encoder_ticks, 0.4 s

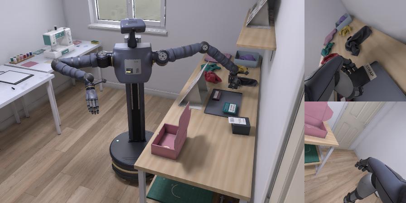R joints 77 82 -87 140 41 -53 59, 449 -245 189, 20 5 -98, 94 26 21, 90, tips 15 -6 125, 21 100 125, 4 99 125, -13 99 122, -28 100 105. L joints 35 107 -108 54 111 -53 104, -39 857 93, 0 -1 -100, 91 -41 0, 50, tips 15 -13 124, 21 -78 125, 4 -78 125, -13 -78 122, -28 -74 109. Torso joints 661. Base. Camera 1925 80 1085, -87 3 -50, 4 100 -1
2925,2979,1058,3637,2512,1448,2716,90,15,-6,125,21,100,125,4,99,125,-13,99,122,-28,100,105,2450,3267,816,2664,3307,1450,3230,50,15,-13,124,21,-78,125,4,-78,125,-13,-78,122,-28,-74,109,661,0,0,2048

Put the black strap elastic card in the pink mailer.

2925,2979,1058,3637,2512,1449,2716,90,15,-6,125,21,100,125,4,99,125,-12,100,122,-28,100,105,2449,3271,820,2674,3304,1454,3238,35,15,-26,123,20,-71,125,4,-74,124,-12,-76,121,-28,-74,109,661,0,0,2048
